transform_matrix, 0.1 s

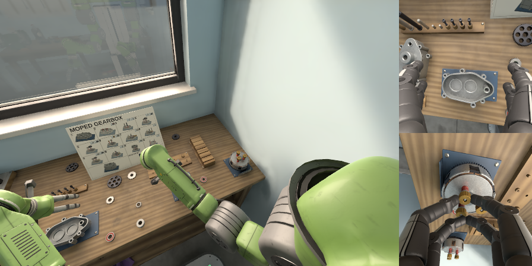R 466 -95 104, 7 -31 -95, 98 20 0, 13, tips 18 -15 147, 18 14 146, -18 6 143, -18 -6 143. L 511 393 165, 40 15 -91, 3 -99 -15, 126, tips 18 74 147, 18 -74 147, -18 -74 147, -18 74 147. Base. Camera 107 -32 778, 64 -28 -72, -41 -91 0
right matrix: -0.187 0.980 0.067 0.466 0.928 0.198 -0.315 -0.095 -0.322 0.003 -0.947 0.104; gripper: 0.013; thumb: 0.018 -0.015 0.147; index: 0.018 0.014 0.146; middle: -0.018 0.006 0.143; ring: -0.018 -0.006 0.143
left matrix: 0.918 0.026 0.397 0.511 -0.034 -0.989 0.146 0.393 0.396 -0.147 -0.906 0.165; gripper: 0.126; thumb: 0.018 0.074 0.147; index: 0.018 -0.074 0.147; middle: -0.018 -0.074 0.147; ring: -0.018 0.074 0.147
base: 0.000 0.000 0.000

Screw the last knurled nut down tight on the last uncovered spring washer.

right matrix: 0.259 0.962 -0.084 0.459 0.914 -0.272 -0.301 -0.094 -0.312 0.001 -0.950 0.105; gripper: 0.000; thumb: 0.018 -0.002 0.141; index: 0.018 -0.002 0.139; middle: -0.018 -0.001 0.140; ring: -0.018 0.001 0.140
left matrix: 0.918 0.026 0.396 0.511 -0.034 -0.989 0.145 0.393 0.395 -0.146 -0.907 0.165
